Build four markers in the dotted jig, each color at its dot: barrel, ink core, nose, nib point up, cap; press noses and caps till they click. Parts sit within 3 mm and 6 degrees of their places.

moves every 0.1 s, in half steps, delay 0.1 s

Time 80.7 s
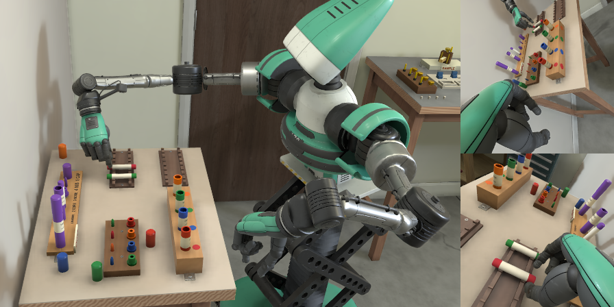C530 R427697564525597505519500402014t515526624i515567626m507543574r490540566l479539560e476658630 L524660429485598488567501426015t515474625i515433626m506457574r490460566l478461559e605648457

hold
R500512500
R500526500t500502500i500496499e500504502
R500528500
R500518500t500506499i501492498m500500498r500501498l500501498
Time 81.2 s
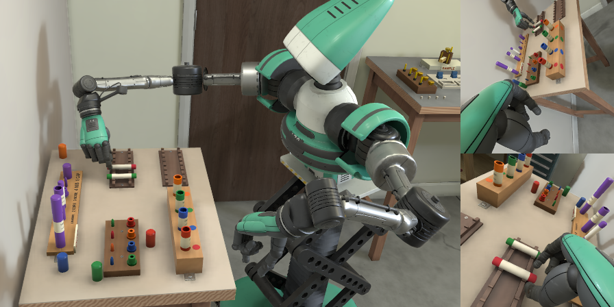C530 R427699564525597505519501402014t515527624i515567626m507543574r490540566l479539560e476659630 L524660429485598488567501426015t515474625i515433626m506457574r490460566l478461559e605648457

R500510500t499500500i500501500m499500500r500501500l500501500
Rt500503500i500498500
Rt500506499i500495499m500500498r500500498l500500498
Rt500506499m500500497
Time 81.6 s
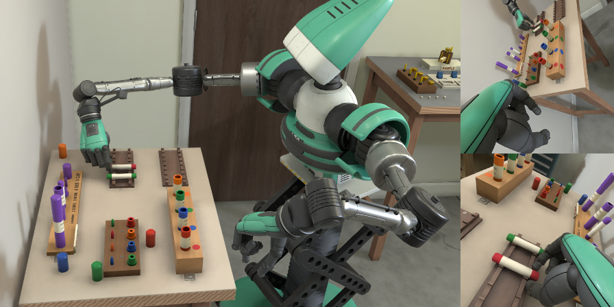C530 R427702564525597505519501402009t515530624i516563625m506543574r490541565l479540559e476660630 L524660429485598488567501426015t515474625i515433626m506457574r490460566l478461559e605648457

Rt500499501i500501501m500500501r500499501l500499501
Rt500499500i500502500
Rt500504499i500497499m500500501r500500501l500500501
Rt501511497i501490497m500500497r500500497l501500497
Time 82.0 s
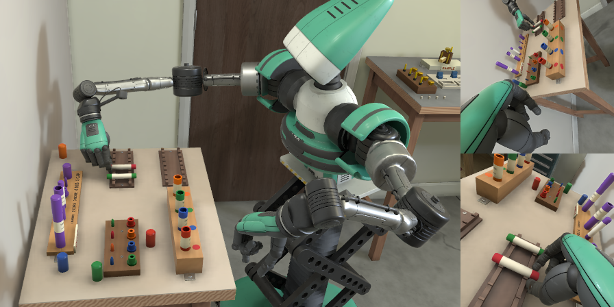C530 R427702564525597505519501402006t515532624i516561625m506543573r490540565l479539559e476660630 L524660429485598488567501426015t515474625i515433626m506457574r490460566l478461559e605648457

Rt501508498i501492498
Rm500500497r500500497l501501497
R502496500m500500497r500500497l501501497
R502490500m500500497
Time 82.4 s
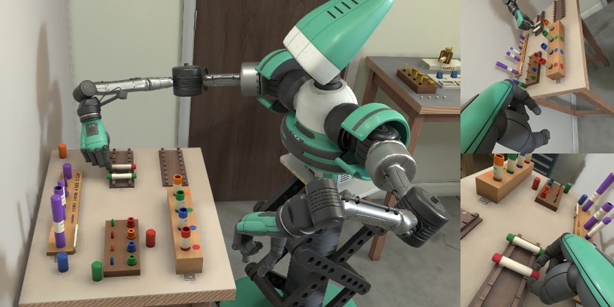C530 R427702564525597505519501402002t515534623i516559624m506543570r490540562l479539556e476660630 L524660429485598488567501426015t515474625i515433626m506457574r490460566l478461559e605648457

R500480500t500507498m500500497r500500497l500500498
R500468500500500502500m500500497r500500497l500500498
R504456498499500508500
R511448493496500517500t501507498m500500497r499501498l500501498
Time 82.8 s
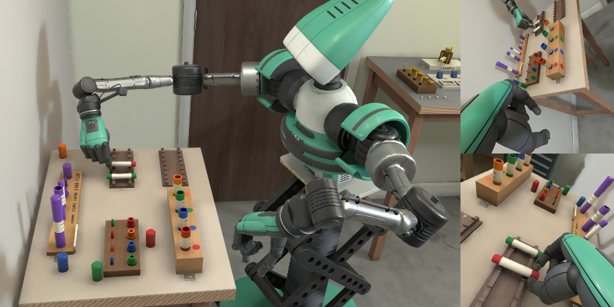C530 R427698564525597505519501402002t515534623i516559624m506543567r491540559l479540553e476658630 L524660429485598488567501426015t515474625i515433626m506457574r490460566l478461559e605648457

R522438479495500525500
R532432464493498529500
R543432449494498533500m500501498r500501499l500501499e504478536
R550438438492500537500e503476528
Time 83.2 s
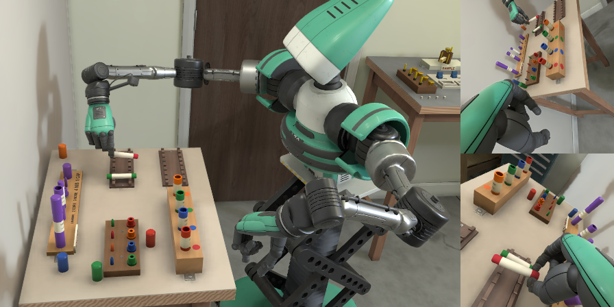C530 R430687559509600502519500402002t515534623i516559624m506543564r490541557l479541552e476656638 L524660429485598488567501426015t515474625i515433626m506457574r490460566l478461559e605648457

R557446429492500537500
R560450427492500537500m500501500r500502499
R562460425492500537500
R562464423492498537500
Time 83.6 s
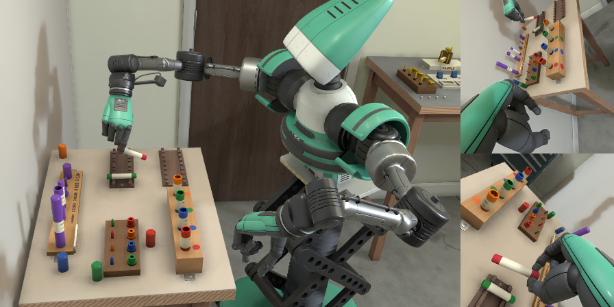C530 R440675546483599497519500402003t515534623i516559624m506545563r490542556l478542551e477651641 L524660429485598488567501426015t515474625i515433626m506457574r490460566l478461559e605648457

R562468421492498537500e495480474
R562472421492500539500e494476466
R564474421492500539500e495478456
R564478419492498537500t501508498i501493498e496480446
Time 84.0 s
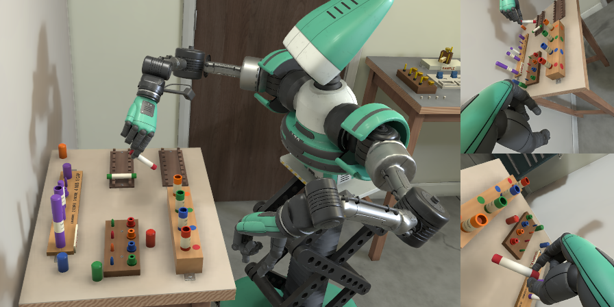C530 R453668528454589491519500402003t515534623i516559624m507545563r490543556l478542551e475647634 L524660429486598488567501426015t515474625i515433626m506457574r490460566l478461559e604649457

R564478419492498537500
R564484419492500539500i501492498
R564484419492500539500
R562488419492500539500
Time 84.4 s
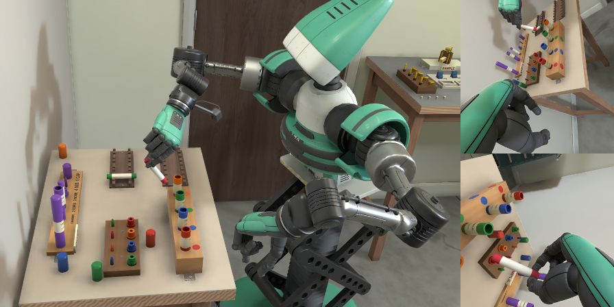C530 R464663513435575487520500402002t515535623i516559625m507545563r490543556l478542551e475644624 L524660429486598488567501426015t515474625i515433626m506457574r490460566l478461559e605649457

R562488419492498539500t501509497i502491497
R562490419492498539500
R563494417492500539500e532484406
R562498419492500537500
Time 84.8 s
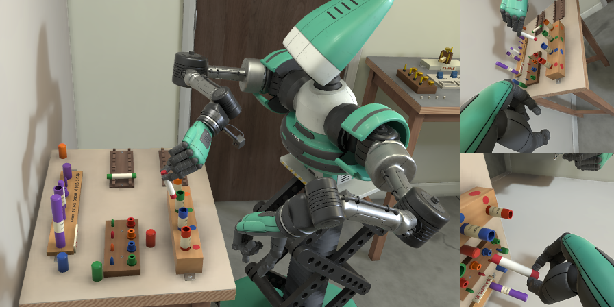C530 R476660496418554483520500402002t515535623i516559625m507545563r490543556l478542551e479641606 L524660429485598488567501426015t515474625i515433626m506457574r490460566l478461559e604649457

R554500428492498533500
R546504439493498529500
R533510454496500523500
R523512469498500516500
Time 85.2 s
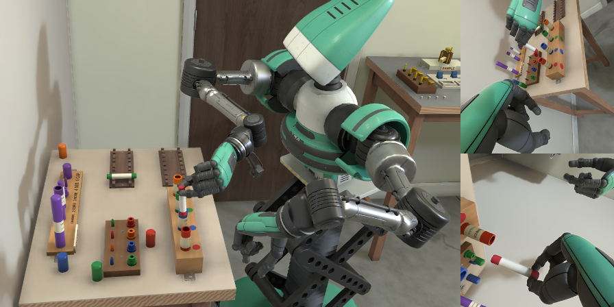C530 R487659481408533480521500402002t515535623i517559625m507545563r490543556l478542551e487640589 L524660429485598488567501426015t515474625i515433626m506457574r490460566l478461559e605648457

R511510487
R504506496498498504500
hold
hold
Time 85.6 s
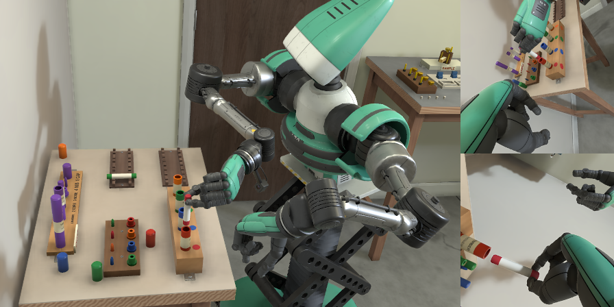C530 R490661477405525480521500402002t515535623i517559625m507545563r490543556l478542551e490641584 L524660429485598488567501426015t515474625i515433626m506457574r490460566l478461559e605648457

R500500502
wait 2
R502500498
R502500496e502512496
R502506496e501522494
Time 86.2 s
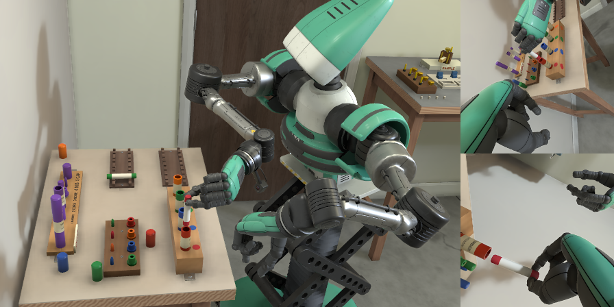C530 R490662477405525480521500402002t515535623i517559625m507545563r490543556l478542551e490642584 L524660429485598488567501426015t515474625i515433626m506457574r490460566l478461559e605648457

R502512498e498522500
R502514500e500516498
R500512500t502509498i501491497
R500512500
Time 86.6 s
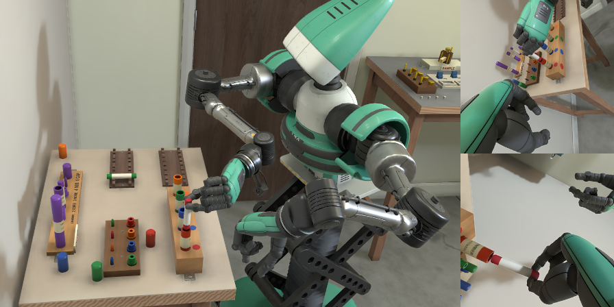C530 R490664476405525480521500402002t515535623i517559625m507545563r490543556l478542551e490646583 L524660429485598488567501426015t515474625i515433626m506457574r490460566l478461559e605648457

R500510500
hold
hold
hold
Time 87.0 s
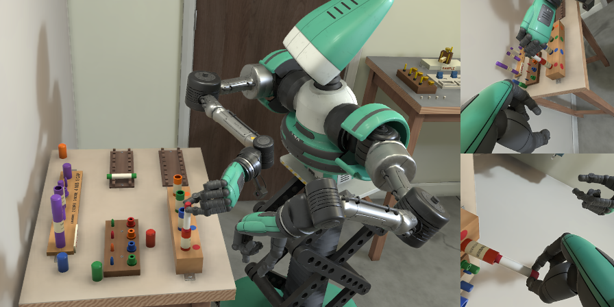C530 R490666476405525480521500402002t516535624i516559625m507545563r490543556l478542551e490646583 L524660429485598488567501426015t515474625i515433626m506457574r490460566l478461559e605648457

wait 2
R498516504494500497500
R497536508489500495500
R497558508492500497500
R498566504
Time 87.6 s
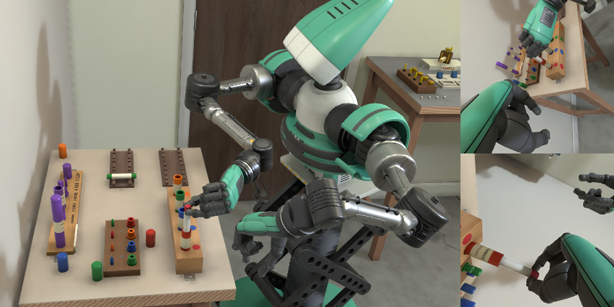C530 R490670477406526478521495402002t516535624i516559625m507545563r490543556l478542551e489651585 L524660429485598488567501426015t515474625i515433626m506457574r490460566l478461559e605648457

R500558502
R500536500e502512498
R500516500
hold
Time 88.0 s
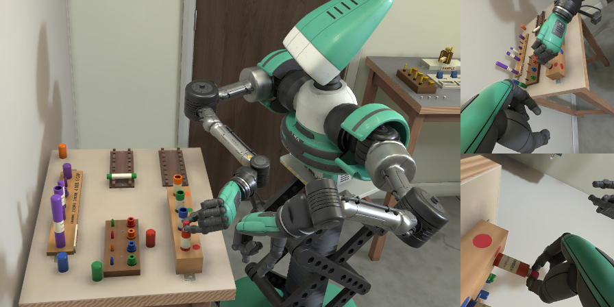C530 R489680477406526478521494402002t516535624i516559625m507545563r490543556l478542551e489655584 L524660429485598489567501426015t515474625i515433626m506457574r490460566l478461559e605649457

hold
hold
R500498500t501507498i500493498
R500496500t500502499i500498499
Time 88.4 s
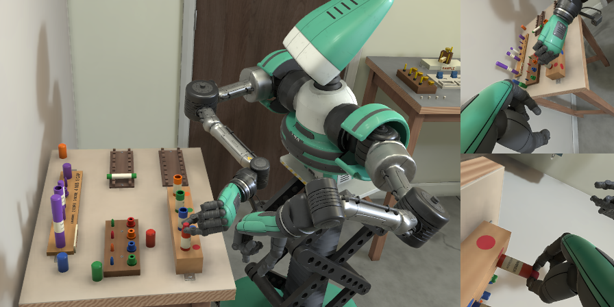C530 R490681477406526478521495402002t516535624i516559625m507545563r490543556l478542551e489655584 L524660429485598488567501426015t515474625i515433626m506457574r490460566l478461559e605649457

Rt500499500i500501500
R500494500t500499500
R500490502t500498500i500502500
R498484504500500498500t501500500i501500500
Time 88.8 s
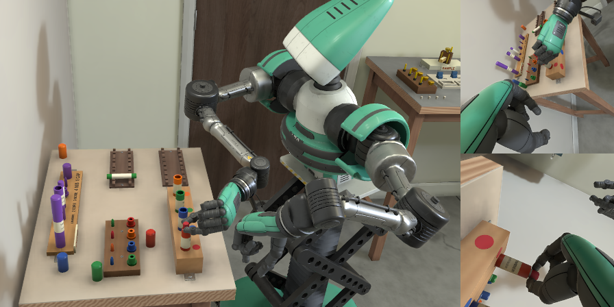C530 R490680477406526478521495402005t515533624i516561625m507545563r490543556l478542551e489654584 L524660429485598488567501426015t515474625i515433626m506457574r490460566l478461559e605649457

R490480515501500492500t500497500i500503500
R477480527502500484500t500494500i500505500m500498503r500499504l500500502
R464484542505500475500i499506500m500499506l500499503
R456490555507500469500r500498507l501498506e465488566
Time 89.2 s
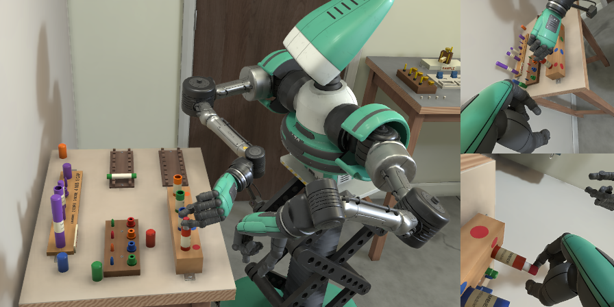C530 R487677481408533478521494402011t516529624i516566625m507544564r490542558l478541552e487653588 L524660429485598489567501426015t515474625i515433626m506457574r490460566l478461559e605649457

R447494564508500465500i499501500m500500506e464488576
R443496569508500463500i499498500m500500506r500500503l500500503e467490584
R441496569508500463500i499499500m500500502r500500502l500500502
R443496569508500463500i500498500m500500502r500500502l500500502
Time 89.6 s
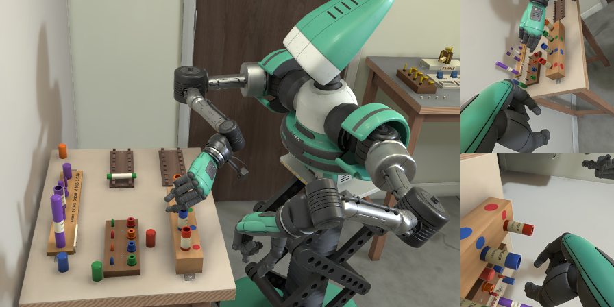C530 R475676495421558481520495402015t515527624i515569625m507544572r490541563l478540557e478651607 L524660429485598489567501426015t515474625i515433626m506457574r490460566l478461559e605648457

R443500569510498463500m500500502l500499502
R443500569510500461500r500500502
R441502569508500461500r500499501
R441506567508500461500
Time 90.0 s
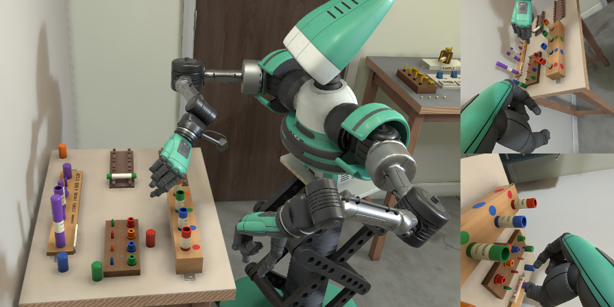C530 R465677507437576485519496402014t515527624i515567625m507543574r490541566l478539559e476651619 L524660429485598489567501426015t515474625i515433626m506457574r490460566l478461559e605648457

R441508567510500463500
R443508567510500463500e501498546
R443510567508500461500
R443510567508500461500
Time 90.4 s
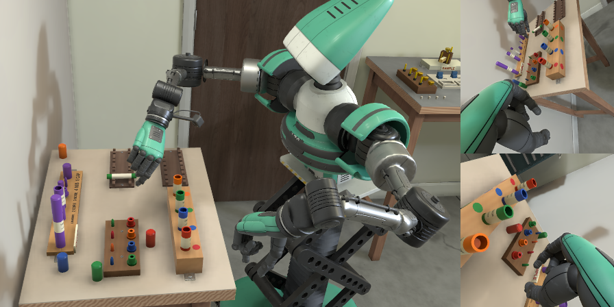C530 R454680521459591490519497402014t515527624i515567625m507543574r490540566l478539559e475651630 L524660429485598489567501426015t515474625i515433626m506457574r490460566l478461559e605648457

R443514567508498461500
R443516567510498463500
R443520567510500463500
R443524565510500463500
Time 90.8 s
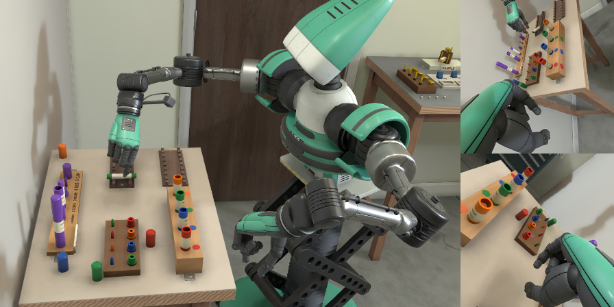C530 R443683535485599495519498402014t515527624i515567625m507543574r490540566l478539559e476654635 L524660429485598488567501426015t515474625i515433626m506457574r490460566l478461559e605648457

R444530562508500463500
R448536558508500463500
R455540549508500467500
R466542538507498473500
